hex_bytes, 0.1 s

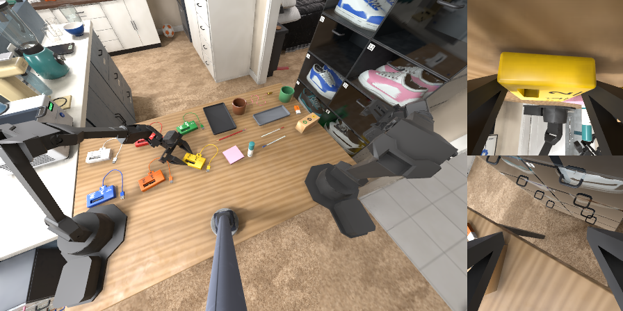R 568 498 481, 6 78 62, 74 38 -55, 66. L -208 633 367, 73 63 -26, 32 1 95, 54. Camera 653, 0 86 52, 100 0 0

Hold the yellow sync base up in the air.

7CF7087BA8847FA7080007697ED7878107FD7F3538
